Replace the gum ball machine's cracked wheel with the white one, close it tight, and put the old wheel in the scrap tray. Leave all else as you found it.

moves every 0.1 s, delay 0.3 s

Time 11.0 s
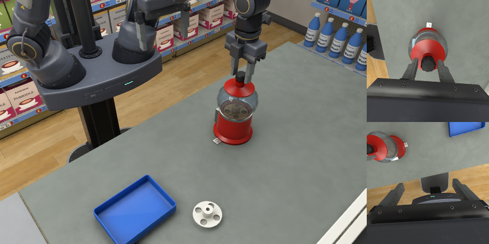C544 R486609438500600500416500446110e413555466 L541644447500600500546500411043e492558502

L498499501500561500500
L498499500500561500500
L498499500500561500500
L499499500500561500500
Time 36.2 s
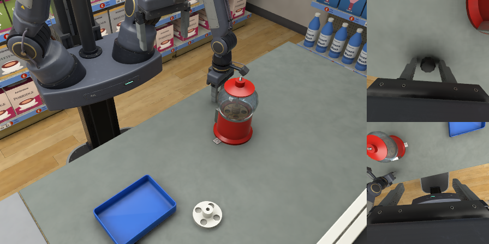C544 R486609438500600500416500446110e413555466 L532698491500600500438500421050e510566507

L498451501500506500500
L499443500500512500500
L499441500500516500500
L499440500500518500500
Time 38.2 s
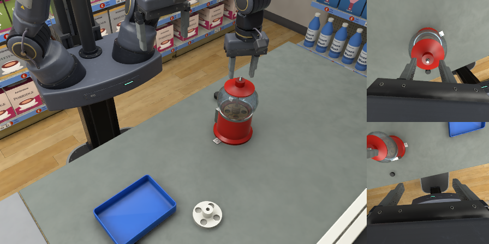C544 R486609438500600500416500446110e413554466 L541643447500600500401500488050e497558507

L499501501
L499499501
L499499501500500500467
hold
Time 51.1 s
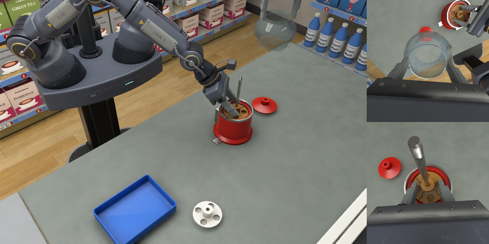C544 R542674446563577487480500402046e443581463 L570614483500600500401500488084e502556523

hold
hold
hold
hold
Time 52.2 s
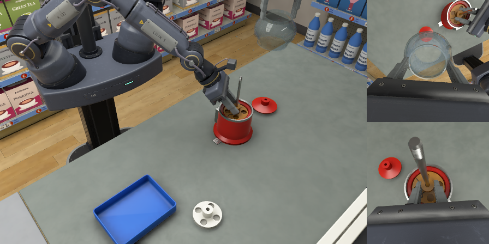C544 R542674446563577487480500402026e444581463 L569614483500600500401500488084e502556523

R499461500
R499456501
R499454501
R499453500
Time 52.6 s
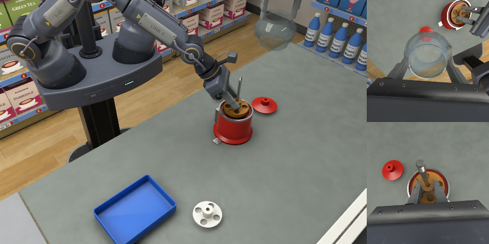C544 R542667446563577487480500402026e441578463 L570614483500600500401500488084e502556523

R499453500
R498457500
R498458500
R495463497
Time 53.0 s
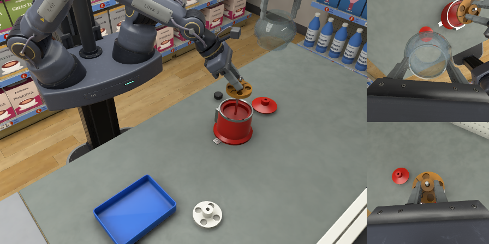C544 R542645446563577487480500402026e433569463 L569614483500600500401500488084e502556523

R491470492
R480483480
R469494469500501499500
R462506463500503500500
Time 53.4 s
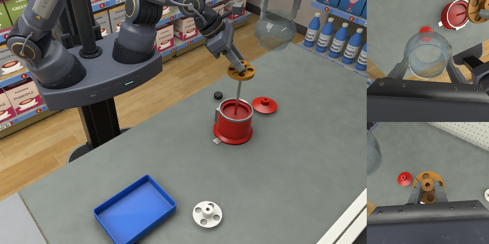C544 R540630445563577487480500402026e428565462 L570614483500600500401500488084e502556523

R461512462500505500500
R461518461500506500500
R462521462500507500500
R462524462500508500500
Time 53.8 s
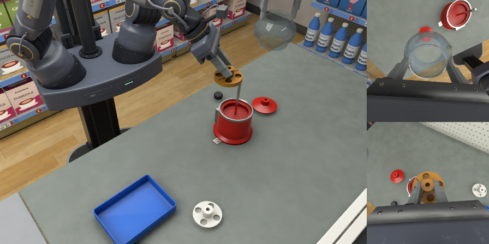C544 R526631430563576485476500403026e417560455 L569614483500600500401500488084e502556523

R464524464500509500500
R464524464500509500500
R464524464500509501500
R463524463500509500500
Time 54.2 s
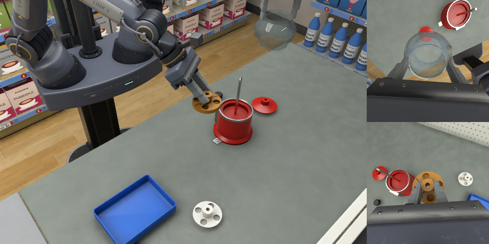C544 R511641414561576478465501406026e411559449 L569614483500600500401500488084e502556523

R463523463500508500500
R462524463500508500500
R463524463500509500500
R463524464499509500500
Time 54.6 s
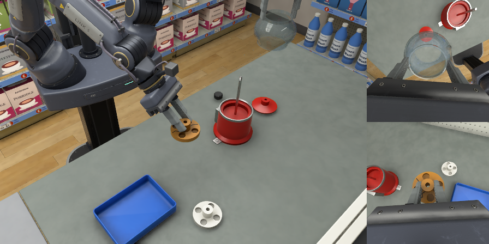C544 R497652398557577471454500411026e407560444 L570614483500600500401500488084e502556523

R462524463499509500500
R462524464500508500500
R465524465500508500500
R468529468500508500500
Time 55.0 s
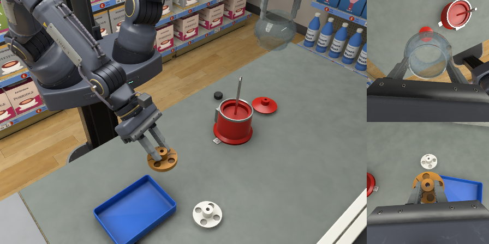C544 R484661384553577464444500417026e405562438 L569614483500600500401500488084e502556523

R474531474500506500500
R482528484500504500500
R491520493
R498509500
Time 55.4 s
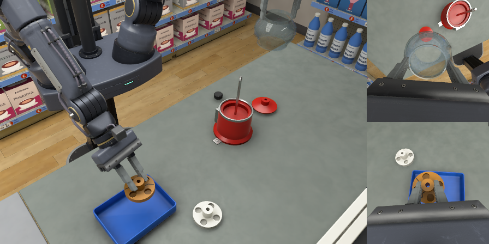C544 R470673370549577459435500424026e402568429 L569614483500600500401500488084e502556523

R499503501
hold
hold
R499506500
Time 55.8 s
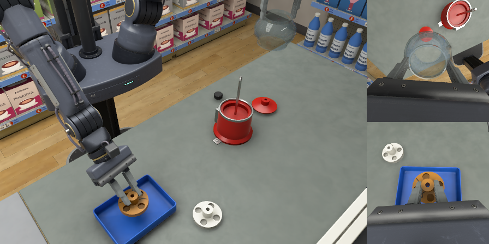C544 R467681366548577457433500425026e403573423 L569614483500600500401500488084e502556523

R499514500
R499521501
R499523501
R499519501
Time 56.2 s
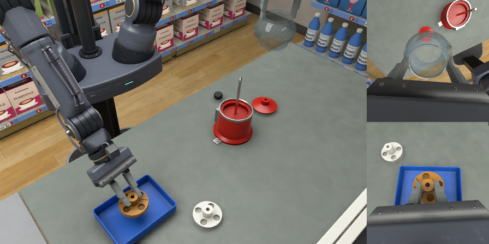C544 R467684366548577457433500425026e404575422 L569614483500600500401500488084e502556523

R499514500500500499520
R499506501
R499502501
hold
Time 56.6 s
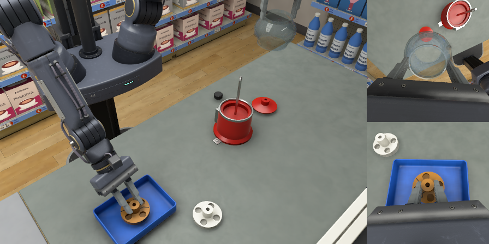C544 R467692366548577457433500425026e407580419 L569614483500600500401500488084e502556523

hold
hold
hold
hold
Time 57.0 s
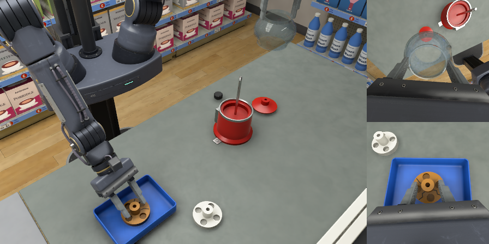C544 R467693366548576457433501425046e407581418 L569614483500600500401500488084e502556523

R499492500
R500483501
R503473501
R508469502500501500500
R522476503499502500500
R536487506500504500500
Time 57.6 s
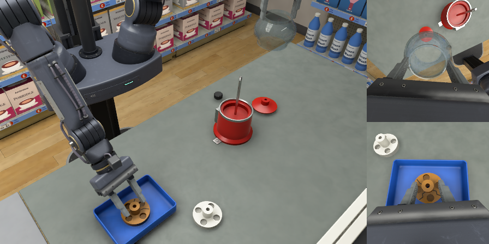C544 R467690366548577458433501425046e406579419 L569614483500600500401500488084e502556523

R546496508500505500500
R548498508500505500500
R551499509500505500500
R550499508500505500500
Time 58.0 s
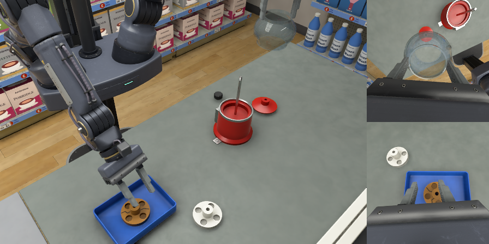C544 R478681368547577456430501428046e417575430 L569614483500600500401500488084e502556523

R547502506499504500500
R540504503499504500500
R527508499
R514509495
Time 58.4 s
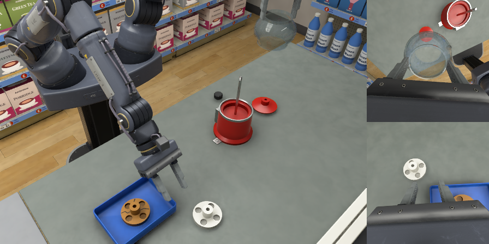C544 R497681371543577453426501433046e432581439 L569614483500600500401500488084e502556523

R504506495
hold
hold
hold
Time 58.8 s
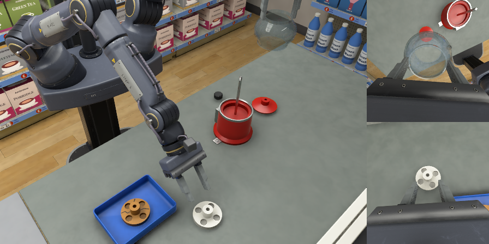C544 R510684371541577451424500435046e442591444 L569614483500600500401500488084e502556523

R502505497
R505511493
R507517489
R509518488
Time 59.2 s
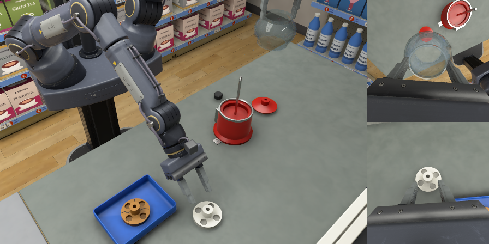C544 R511685370542576451424500435046e443592443 L569614483500600500401500488084e502556523

R507516490
R505511493
hold
R500500499
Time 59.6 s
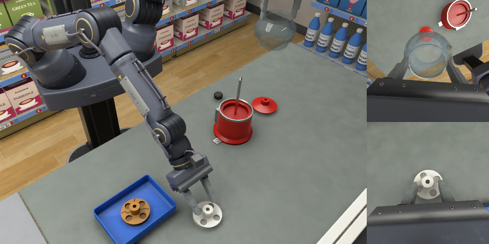C544 R514692366542577451424500435046e444599440 L570614483500600500401500488084e502556523

hold
R499499500500500500468
hold
hold
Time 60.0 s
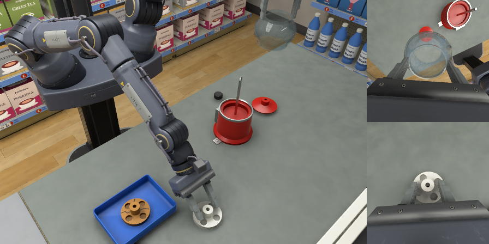C544 R515694365542577451424500435046e445603438 L569614483500600500401500488084e502556523

hold
hold
hold
hold
hold
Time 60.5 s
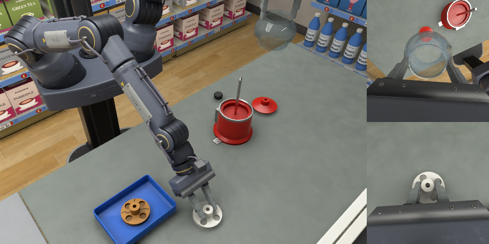C544 R515694365542577451424500435027e445603438 L569614483500600500401500488084e502556523

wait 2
R499492501
R499483501
R499468501
R500458504500499500500
R504451515500495500500
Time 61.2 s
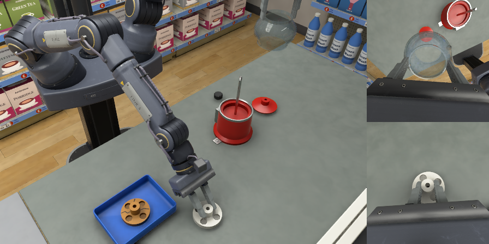C544 R516691365542577451424500435026e445601439 L570614483500600500401500488084e502556523

R508452527500491500500
R511455536500487500500
R513459541500485500500
R514461544500484499500
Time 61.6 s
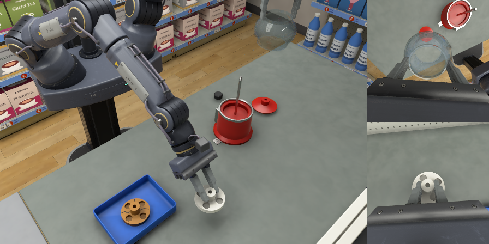C544 R517675369544577453427500432026e441592441 L569614483500600500401500488084e502556523

R515461545500484500500
R514462544500485500500
R514461545501484500500
R513462545501484500500
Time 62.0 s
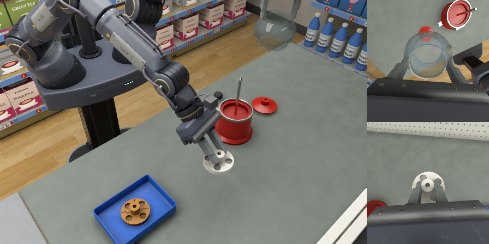C544 R523656388554576465446500416026e432576446 L569614483500600500401500488084e502556523

R513462544500485499500
R515464547500486499500
R515470549500487500500
R515481551500491500500
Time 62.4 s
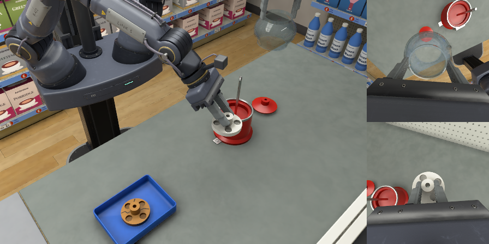C544 R529641407561577478466500406026e426568449 L569614483500600500401500488084e502556523

R517491555500495500500
R516500553500498500500
R515503551
R510504538
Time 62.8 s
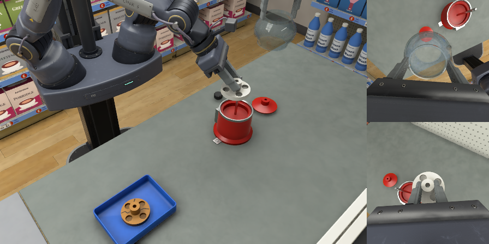C544 R535632426563577486479500402026e425566454 L569614483500600500401500488084e502556523

R506505525
R502503511
hold
hold
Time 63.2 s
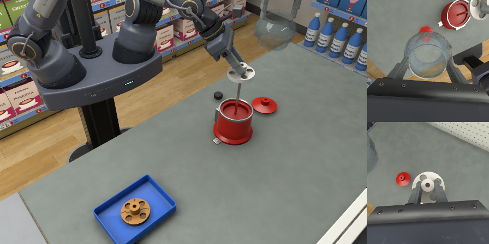C544 R541634445563577487480500402026e430566465 L570614483500600500401500488084e502556523

R499503500
R499508500
R499514500
R499519500
R499529500
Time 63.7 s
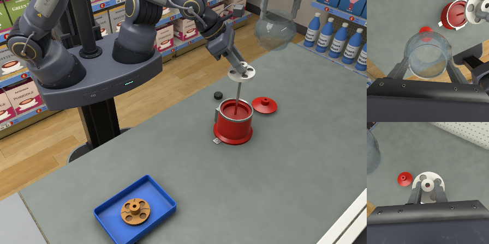C544 R542635446563577487480500402026e431566467 L569614483500600500401500488084e502556523

R498538500
R498544501
R499544501
R499542500
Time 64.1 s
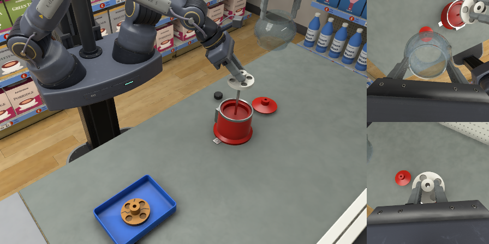C544 R542646446563577487480500402026e435570466 L569614483500600500401500488084e502556523

R498540500
R498530500
R498519501
R498512501
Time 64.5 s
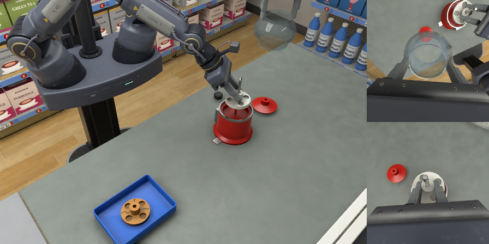C544 R542663446563577487480500402026e440575466 L570614483500600500401500488084e502556523

R499509500500500500520
R499505500
hold
hold
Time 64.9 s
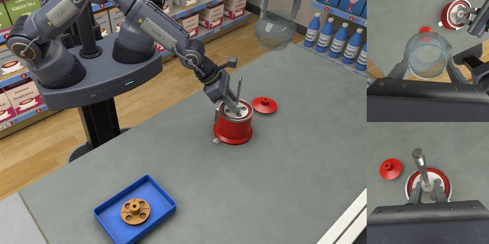C544 R542673446563577487480500402026e444580465 L569614483500600500401500488084e502556523

hold
hold
hold
hold
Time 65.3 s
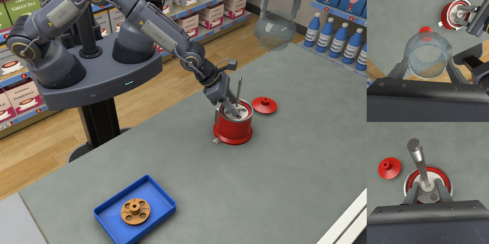C544 R542675446563577487480500402046e444581465 L569614483500600500401500488084e502556523

R494493501 L494498495
R488486503 L488498488
R478475505 L479498478
R471467506 L473499469e491497489
R464462507 L468499462
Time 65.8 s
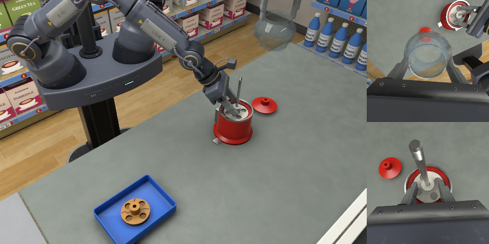C544 R541673446563577487480500402046e444580465 L568614481500600500401500488084e502556523

R461463509500500500540 L466499460
R459464509500500500540 L465499460
R459465510500500500540 L466499461
R458466509500500500540 L468501463
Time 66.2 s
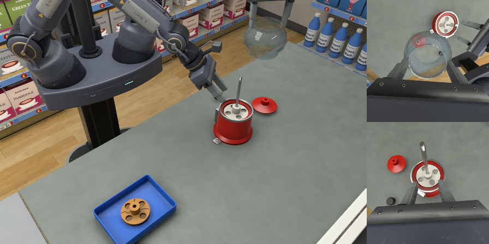C544 R526658449563576487480500402046e429564468 L556614465500600500401500488084e498555518

R458467509500500500540 L472506468
R459468509500500501540 L481519478
R462469508500500501540 L489532489
R471477506 L496543497
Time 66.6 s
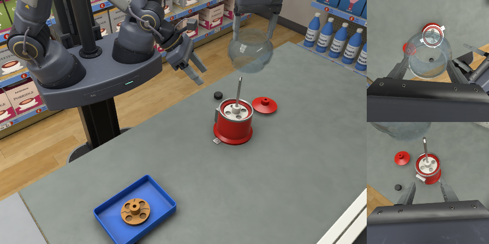C544 R511645453564576487480500402063e414555471 L544615451500600501401500488084e495555513

R482485504 L498547500
R491493502 L499550501
L499545500
R499499501 L499534501
